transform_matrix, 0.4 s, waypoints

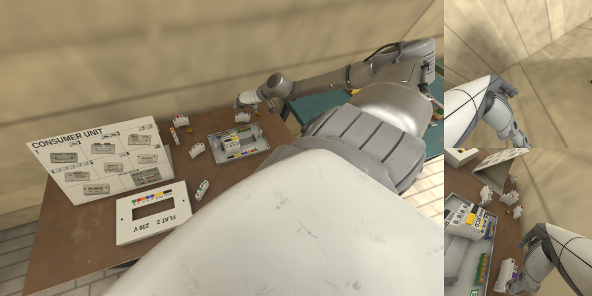R 467 -541 115, 16 -17 -97, 79 61 3, 50, tips 11 5 134, 16 96 136, 7 47 80, -11 44 71. L 378 538 671, 84 -53 7, -54 -84 7, 104, tips 9 10 133, 25 -112 135, 6 -113 135, -11 -113 131. Base. Head -43 58. Camera 101 -47 759, 38 -36 -85, -69 -73 0
right matrix: -0.585 0.795 0.161 0.467 0.777 0.607 -0.168 -0.541 -0.232 0.027 -0.972 0.115; gripper: 0.050; thumb: 0.011 0.005 0.134; index: 0.016 0.096 0.136; middle: 0.007 0.047 0.080; ring: -0.011 0.044 0.071
left matrix: -0.023 -0.536 0.844 0.378 0.098 -0.841 -0.532 0.538 0.995 0.071 0.072 0.671; gripper: 0.104; thumb: 0.009 0.010 0.133; index: 0.025 -0.112 0.135; middle: 0.006 -0.113 0.135; ring: -0.011 -0.113 0.131
base: 0.000 0.000 0.000
head: -0.756 1.018

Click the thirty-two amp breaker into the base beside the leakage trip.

right matrix: -0.669 0.682 0.294 0.476 0.643 0.730 -0.231 -0.556 -0.372 0.034 -0.928 0.116; thumb: 0.012 0.005 0.134; middle: 0.006 0.047 0.080
left matrix: -0.024 -0.536 0.844 0.378 0.098 -0.841 -0.531 0.538 0.995 0.070 0.073 0.671
